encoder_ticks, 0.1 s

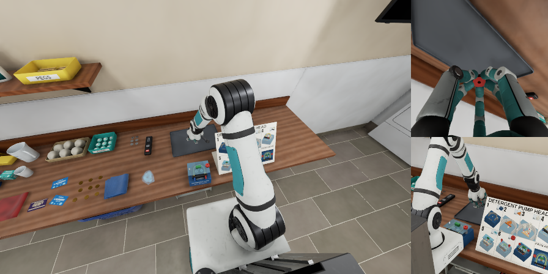R joints -11 35 110 -1 9 -67, 657 119 132, 43 8 -90, 16 97 16, 20, tips 0 -18 146, 16 -6 145, 11 14 146, -10 15 146, -17 -6 146. Torso joints 766. Base. Camera 19 171 881, 63 -14 -76, -21 -98 0
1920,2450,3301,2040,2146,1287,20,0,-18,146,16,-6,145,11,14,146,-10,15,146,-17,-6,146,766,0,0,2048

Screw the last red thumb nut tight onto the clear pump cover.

1899,2425,3332,2070,2149,1050,6,0,-11,142,9,-3,141,5,7,140,-5,5,140,-6,-2,140,766,0,0,2048
